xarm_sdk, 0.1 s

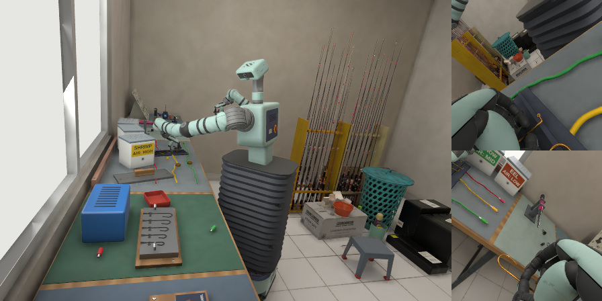R 494 -399 215, 0 -1 -100, 91 42 -1, 0, tips 15 33 90, 16 44 92, 5 38 54. L 539 75 11, -11 9 -99, 62 79 0, 5, tips 14 -27 90, 15 -52 92, 6 -37 63. Base. Camera -449 1481 569, 39 -88 -29, -89 -44 12
right.set_servo_cartesian([493.6, -399.0, 214.5, -179.6, 0.2, 115.0])
right.set_gripper_position(0)
right.move_thumb(15.1, 33.2, 90.4)
right.move_index(16.5, 43.6, 91.6)
right.move_middle(5.4, 37.5, 54.1)
left.set_servo_cartesian([538.8, 74.5, 11.0, -180.0, -8.2, 141.8])
left.set_gripper_position(50)
left.move_thumb(14.3, -27.1, 90.1)
left.move_index(15.0, -52.1, 91.5)
left.move_middle(5.5, -36.6, 62.6)
base.move(0.0, 0.0, 0.0)

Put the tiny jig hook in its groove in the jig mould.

right.set_servo_cartesian([493.6, -398.8, 214.6, -179.6, 0.3, 115.0])
right.set_gripper_position(6)
right.move_thumb(15.9, 36.2, 89.2)
right.move_index(16.0, 40.8, 90.2)
right.move_middle(5.4, 37.6, 54.0)
left.set_servo_cartesian([538.6, 74.8, 10.9, -179.9, -8.2, 141.8])
left.set_gripper_position(47)
left.move_thumb(14.3, -28.1, 90.1)
left.move_index(15.0, -50.7, 91.5)
left.move_middle(5.5, -35.9, 62.6)
